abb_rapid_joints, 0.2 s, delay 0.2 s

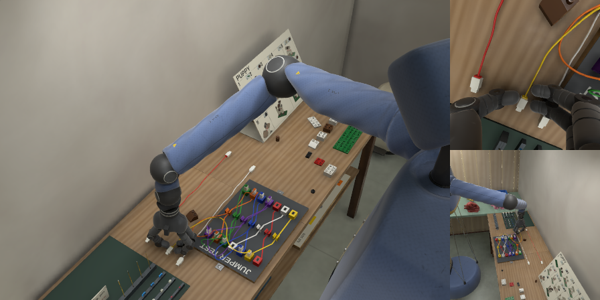R joints 80 13 -117 81 -58 -4 -53, 757 23 2, -1 5 -100, -86 -52 -2, 18, tips 0 -21 158, 15 20 159, -15 20 160. Torso joints 845. Base. Camera -80 654 1445, 49 -52 -69, -73 -68 -1
MoveAbsJ [80.0,13.3,-116.6,81.3,-57.8,-4.5,-52.5], vmax, fine, tool0;
g_MoveTo 18.3;
Set_thumb [0.0,-21.1,158.2];
Set_index [15.2,19.6,158.7];
Set_middle [-15.2,19.8,159.7];
Set_torso [844.8];
Set_base [0.0,0.0,0.0];

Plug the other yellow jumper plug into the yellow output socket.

MoveAbsJ [79.6,13.3,-116.7,81.0,-57.3,-4.6,-52.9], vmax, fine, tool0;
g_MoveTo 11.0;
Set_thumb [0.0,-17.1,158.1];
Set_index [15.2,17.3,160.7];
Set_middle [-15.2,15.9,159.7];
